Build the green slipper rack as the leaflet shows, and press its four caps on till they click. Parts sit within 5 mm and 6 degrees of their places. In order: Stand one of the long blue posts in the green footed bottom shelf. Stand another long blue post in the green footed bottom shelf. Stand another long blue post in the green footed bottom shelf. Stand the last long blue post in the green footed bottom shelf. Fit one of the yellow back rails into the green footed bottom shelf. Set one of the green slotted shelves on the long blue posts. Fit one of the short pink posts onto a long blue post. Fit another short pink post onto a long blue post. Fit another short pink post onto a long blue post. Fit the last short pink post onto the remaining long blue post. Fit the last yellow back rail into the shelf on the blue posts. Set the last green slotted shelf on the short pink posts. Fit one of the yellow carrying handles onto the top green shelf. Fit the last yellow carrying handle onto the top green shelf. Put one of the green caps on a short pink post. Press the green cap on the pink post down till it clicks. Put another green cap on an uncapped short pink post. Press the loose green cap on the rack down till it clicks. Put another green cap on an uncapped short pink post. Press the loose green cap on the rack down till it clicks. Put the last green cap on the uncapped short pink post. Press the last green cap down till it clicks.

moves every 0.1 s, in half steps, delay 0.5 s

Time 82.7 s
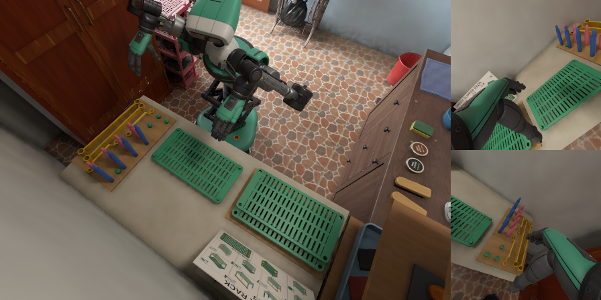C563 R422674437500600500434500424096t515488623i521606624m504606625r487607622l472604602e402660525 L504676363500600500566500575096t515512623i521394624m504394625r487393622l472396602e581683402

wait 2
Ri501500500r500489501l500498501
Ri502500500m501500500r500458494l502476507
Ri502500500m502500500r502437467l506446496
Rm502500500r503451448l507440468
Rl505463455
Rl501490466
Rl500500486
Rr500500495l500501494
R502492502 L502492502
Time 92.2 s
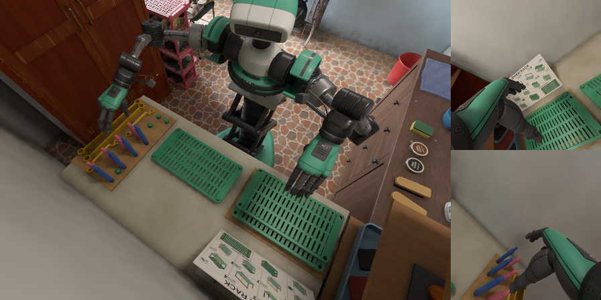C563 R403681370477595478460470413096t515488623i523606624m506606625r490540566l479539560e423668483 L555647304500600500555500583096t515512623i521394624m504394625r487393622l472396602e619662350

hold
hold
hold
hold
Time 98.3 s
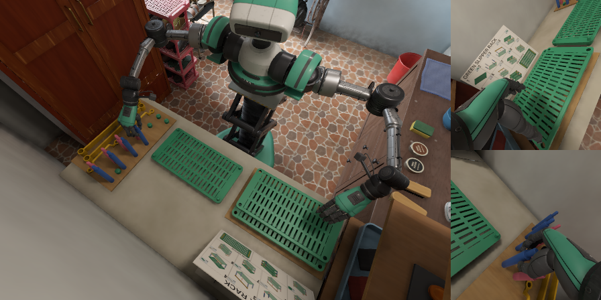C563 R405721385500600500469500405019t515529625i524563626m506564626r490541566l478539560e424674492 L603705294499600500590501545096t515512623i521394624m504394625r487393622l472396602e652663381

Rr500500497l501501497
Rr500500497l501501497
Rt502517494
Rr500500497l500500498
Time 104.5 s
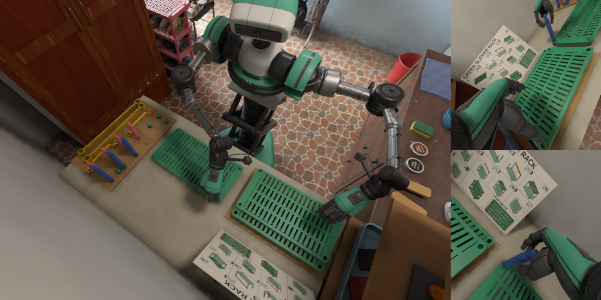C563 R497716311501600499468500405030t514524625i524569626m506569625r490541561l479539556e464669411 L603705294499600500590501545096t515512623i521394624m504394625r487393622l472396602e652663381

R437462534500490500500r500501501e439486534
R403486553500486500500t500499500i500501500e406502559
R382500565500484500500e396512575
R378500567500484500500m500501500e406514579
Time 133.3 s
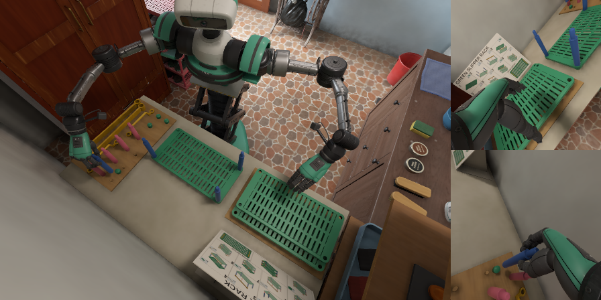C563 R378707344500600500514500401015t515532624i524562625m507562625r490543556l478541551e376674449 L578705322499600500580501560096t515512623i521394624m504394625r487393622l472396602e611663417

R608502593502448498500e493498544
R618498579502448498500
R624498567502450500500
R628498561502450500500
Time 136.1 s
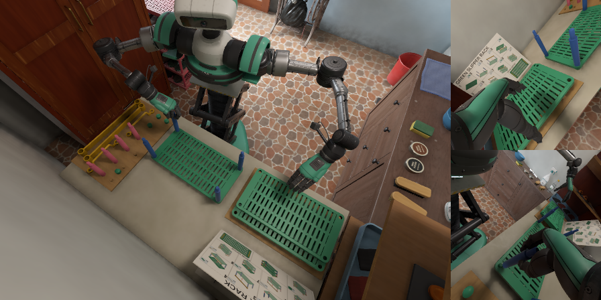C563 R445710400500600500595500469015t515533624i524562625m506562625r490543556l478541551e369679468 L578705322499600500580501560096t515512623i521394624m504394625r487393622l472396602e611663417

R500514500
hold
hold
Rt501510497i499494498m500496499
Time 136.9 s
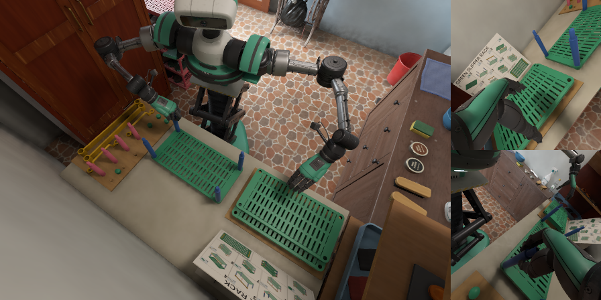C563 R445716402502600503595499468015t515533624i524562625m506562625r490543556l478541551e369680471 L578705323499600500580501560096t515512623i521394624m504394625r487393622l472396602e611663417

Rt500498500i500503500m500503500
Rt500495500i500504500m500505500r500498504l500500502
Rm500503500l500499503
Rr500498507l501498506
Rm501500500
R500492500r500500504l500500503
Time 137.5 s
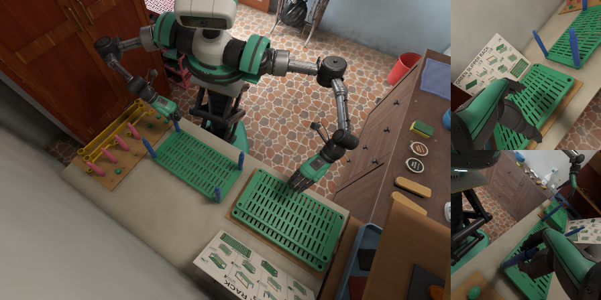C563 R445716402502600503595499468020t515530624i524565626m506564625r490543556l478541551e369680471 L578705322499600500580501560096t515512623i521394624m504394625r487393622l472396602e611663417

R500478500r500500502l500500502
R500456500r500500502l500500502
R500434500
R500416500
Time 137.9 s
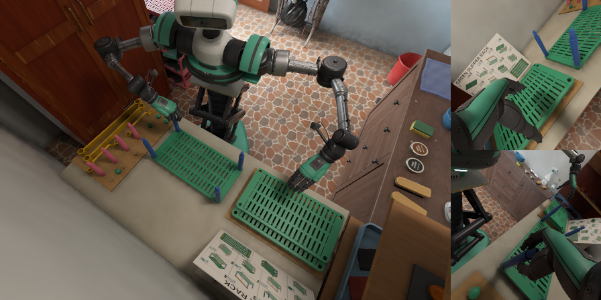C563 R445716402502600503595499468028t515525624i524569626m506568625r490541561l478540555e369680471 L578705322499600500580501560096t515512623i521394624m504394625r487393622l472396602e611663417

R500406500
R484420494504500502500e500472482
R455452481506500504500e502476488
R419490470508502506500i500499500
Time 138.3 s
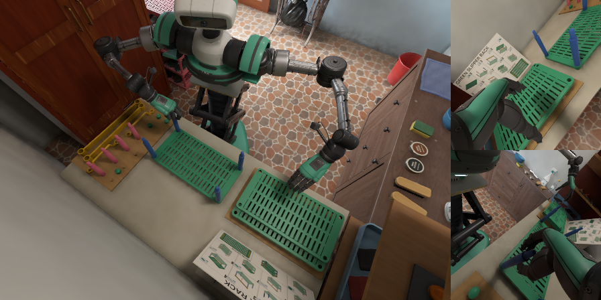C563 R445712402502600503595499468029t515525624i524569626m507568625r490541565l478540559e369679470 L578705322500600500580501560096t515512623i521394624m504394625r487393622l472396602e611663417

R391522465508504506500
R371540468506506504500t500501500
R363542476502510504500
R360538486500512502500
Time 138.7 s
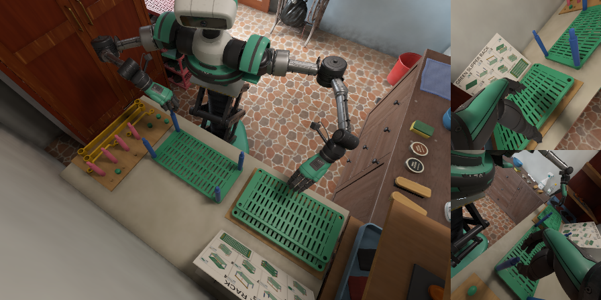C563 R444695402502600503595500468029t515525624i524569626m507568625r490541566l478540559e369674466 L578705322499600500580501560096t515512623i521394624m504394625r487393622l472396602e611663417

R360534496498514502500
R358534508496514500500m500499500e495498552
R359532518492516500500e495490554
R361532526492516500500
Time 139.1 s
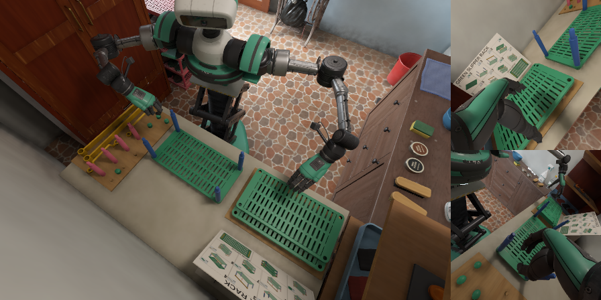C563 R424697395498600508594504466028t515525624i524568626m507568625r490541566l478540559e369674469 L578705322499600500580501560096t515512623i521394624m504394625r487393622l472396602e611663417

R365534534490518502500
R387554535492514502500
R423590526494510502500
R462614513
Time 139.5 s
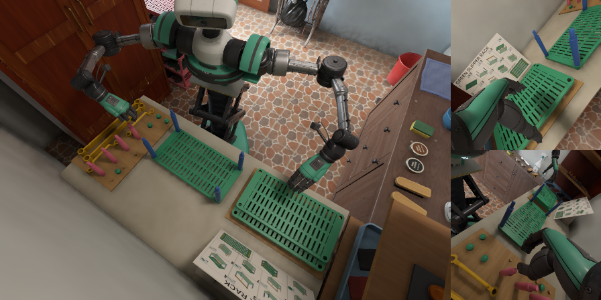C563 R396705394499600508591504458027t515526624i524568626m507568625r490541566l478540559e367675478 L578705322499600500580501560096t515512623i521394624m504394625r487393622l472396602e611662417

R486614504498502500500
R498590500
R502562500
R502532500500500502500
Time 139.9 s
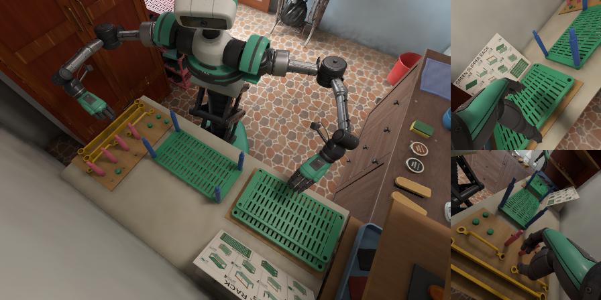C563 R369712400500600501585500448027t515526624i524568626m507567625r490541566l478540559e367675489 L578705322499600500580501560096t515512623i521394624m504394625r487393622l472396602e611663417

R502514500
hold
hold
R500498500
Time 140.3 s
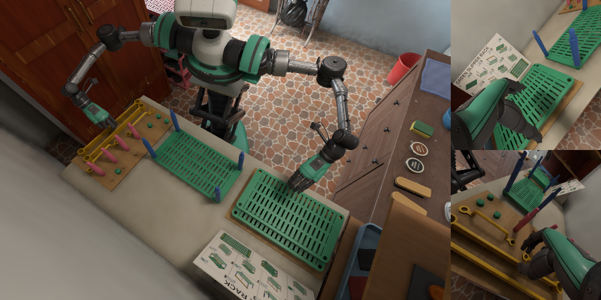C563 R364734402501600500584499446027t515526624i524568626m507567625r490541566l478540559e368679490 L578705322499600500580501560096t515512623i521394624m504394625r487393622l472396602e611663417

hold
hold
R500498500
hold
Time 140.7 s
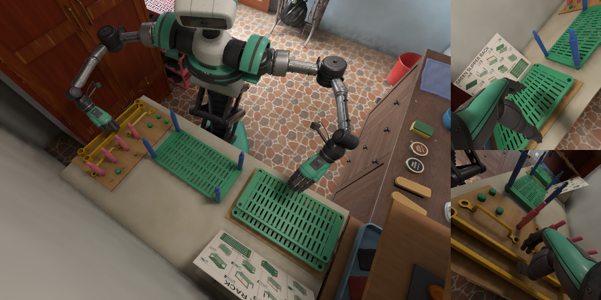C563 R365739402500600500584500446027t515526624i524568626m507567625r490541566l478540559e368680490 L578705322499600500580501560096t515512623i521394624m504394625r487393622l472396602e611663417

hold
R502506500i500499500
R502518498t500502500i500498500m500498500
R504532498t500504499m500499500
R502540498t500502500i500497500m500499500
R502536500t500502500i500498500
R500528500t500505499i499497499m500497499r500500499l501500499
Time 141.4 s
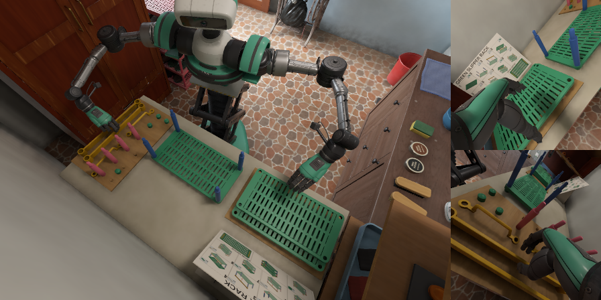C563 R365738402500600500584500446027t515526624i524568626m507567625r490541566l478540559e368680490 L578705322499600500580501560096t515512623i521394624m504394625r487393622l472396602e611663417

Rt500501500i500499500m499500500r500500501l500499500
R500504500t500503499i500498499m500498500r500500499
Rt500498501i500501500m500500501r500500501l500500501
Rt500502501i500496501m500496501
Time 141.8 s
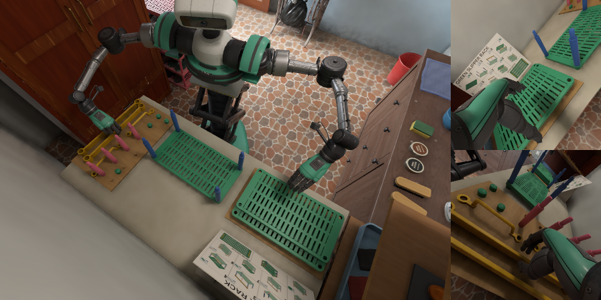C563 R365745401500600500584500446022t515529624i524565626m507566625r490541566l478540559e368681489 L578705322499600500580501560096t515512623i521394624m504394625r487393622l472396602e611663417

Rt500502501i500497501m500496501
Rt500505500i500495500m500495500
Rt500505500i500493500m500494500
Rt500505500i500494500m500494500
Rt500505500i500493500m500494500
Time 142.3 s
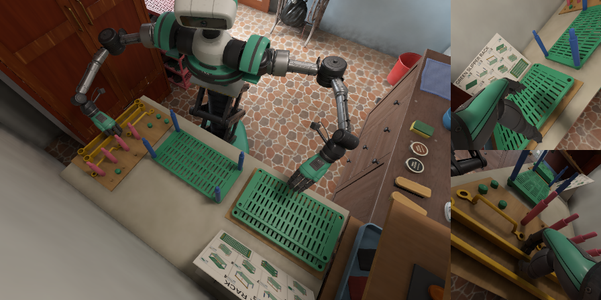C563 R365747401500600500584500446018t515531624i523563625m506564625r490540566l478539559e368682488 L578705322499600500580501560096t515512623i521394624m504394625r487393622l472396602e611663417

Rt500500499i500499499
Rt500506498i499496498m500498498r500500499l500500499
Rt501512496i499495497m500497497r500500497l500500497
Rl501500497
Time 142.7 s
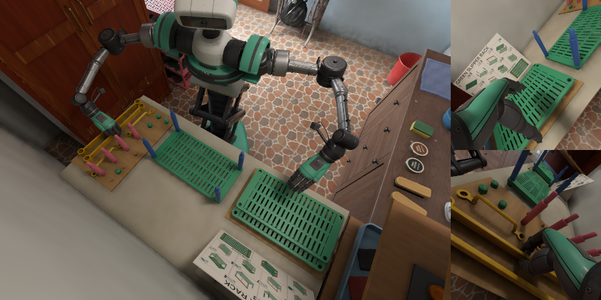C563 R365747401500600500584500446007t515536625i524557626m506558626r490541566l479539560e368682488 L578705322500600500580501560096t515512623i521394624m504394625r487393622l472396602e611663417

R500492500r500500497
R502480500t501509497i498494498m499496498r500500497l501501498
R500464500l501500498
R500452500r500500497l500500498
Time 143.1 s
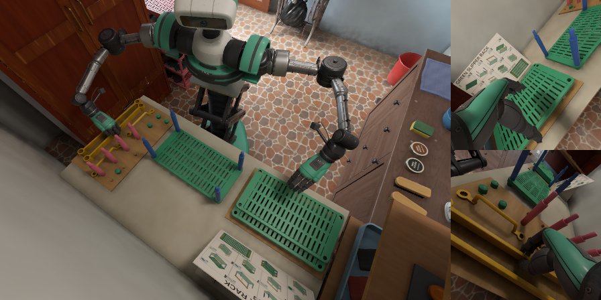C563 R365747401500600500584500446005t515535625i524555626m506555626r490541566l479539559e368682488 L578705322499600500580501560096t515512623i521394624m504394625r487393622l472396602e611663417

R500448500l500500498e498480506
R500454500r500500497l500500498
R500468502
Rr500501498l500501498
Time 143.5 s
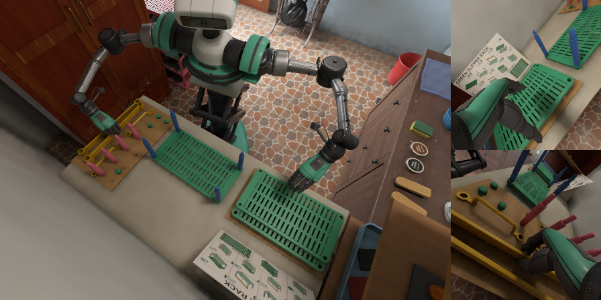C563 R365745401500600500584500446004t515536624i524555626m506556625r490540562l479540556e368682489 L578705322500600500580501560096t515512623i521394624m504394625r487393622l472396602e611663417

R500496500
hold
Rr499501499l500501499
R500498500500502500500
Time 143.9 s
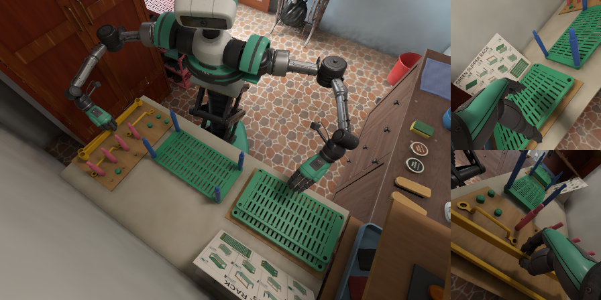C563 R365736401500600500584500446004t515536624i524555626m506556625r490540559l479540553e368679490 L578705322499600500580501560096t515512623i521394624m504394625r487393622l472396602e611663417

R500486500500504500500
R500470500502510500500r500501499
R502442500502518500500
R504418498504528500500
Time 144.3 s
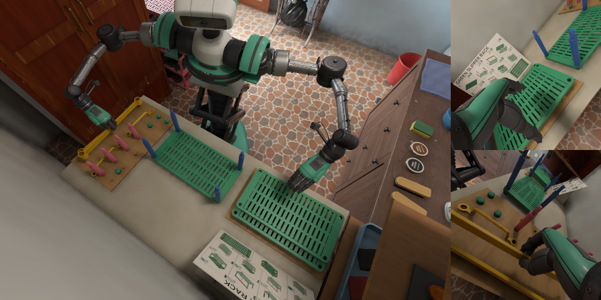C563 R365735401500600500584500446004t515536624i524555626m506556625r490541557l479541552e368678490 L578705322500600500580501560096t515512623i521394624m504394625r487393622l472396602e611663417

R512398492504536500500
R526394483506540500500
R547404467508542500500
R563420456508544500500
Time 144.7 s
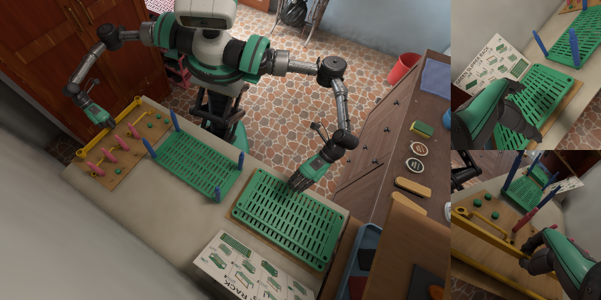C563 R365731401500600501582500442004t515536624i524555626m506556625r490542556l478542551e368678491 L578705322500600500580501560096t515512623i521394624m504394625r487393622l472396602e611663417

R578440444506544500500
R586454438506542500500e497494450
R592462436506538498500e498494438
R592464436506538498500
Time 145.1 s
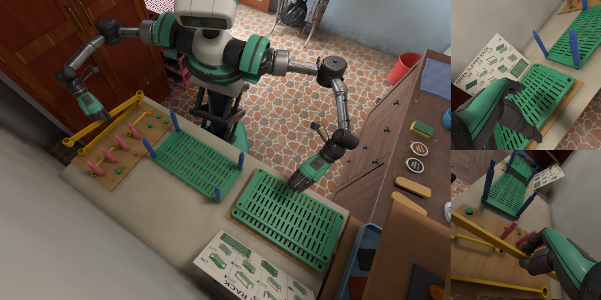C563 R369712399500600504565503424004t515536624i524555626m506556625r490542556l478542551e368673494 L578705323500600500580501560096t515512623i521394624m504394625r487393622l472396602e611663417

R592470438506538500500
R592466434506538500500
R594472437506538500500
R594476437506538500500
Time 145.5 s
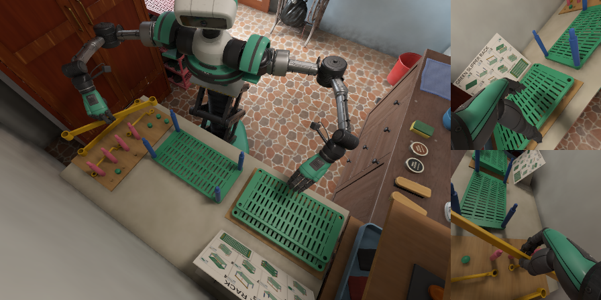C563 R384700388501600509540508409004t515536624i524555626m506556625r490542556l478542551e367673487 L578705322500600500580501560096t515512623i521394624m504394625r487393622l472396602e611663417

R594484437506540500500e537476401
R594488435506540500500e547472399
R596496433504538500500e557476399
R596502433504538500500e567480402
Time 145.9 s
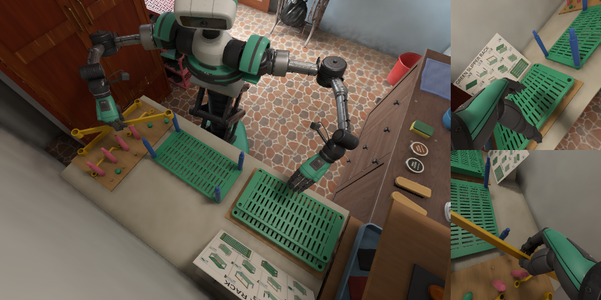C563 R402694375504599513515512402004t515536624i524555626m506556625r490542556l478542551e368671470 L578705322500600500580501560096t515512623i521394624m504394625r487393622l472396602e611663417

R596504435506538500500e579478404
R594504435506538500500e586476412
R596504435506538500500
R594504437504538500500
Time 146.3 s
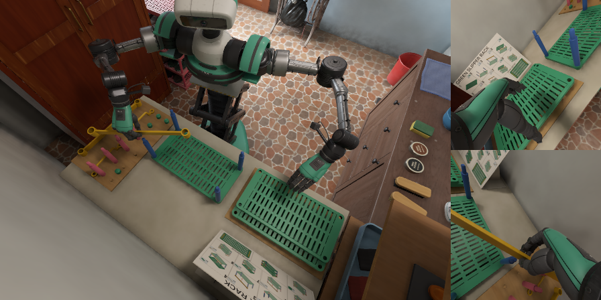C563 R421690362507599515488516402004t515536624i524555626m506556625r490542556l478542551e375667450 L578705322500600500580501560096t515512623i521394624m504394625r487393622l472396602e611663417

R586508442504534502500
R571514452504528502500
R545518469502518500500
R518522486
